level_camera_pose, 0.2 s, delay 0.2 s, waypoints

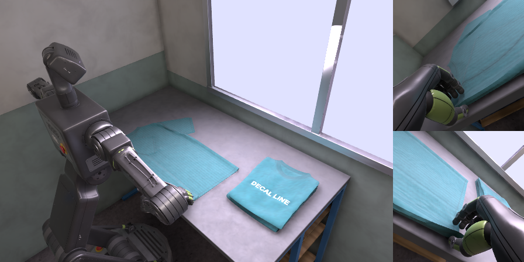R -139 1034 856, 22 95 21, 70 -30 65, 21, tips 14 28 125, 21 65 126, 4 65 125, -12 65 122, -28 67 109. L -563 1039 1313, 20 96 20, -70 29 -65, 21, tips 15 -29 124, 21 -65 125, 4 -65 125, -12 -65 122, -28 -67 109. Base. Camera 1061, -5 60 80, 100 7 0
R465759464522595521570470565021t500500500i500500500m500500500r500500500l500500500 L359760578520596520430529435021t500500500i500500500m500500500r500500500l500500500 B500500500

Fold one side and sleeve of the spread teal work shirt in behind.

R465759464523595521570469564027t501497500i500503500m500503500r500503500l500503500 L359760578521595521430530435026t500503500i500497500m500497500r500497500l500497500 B500501500
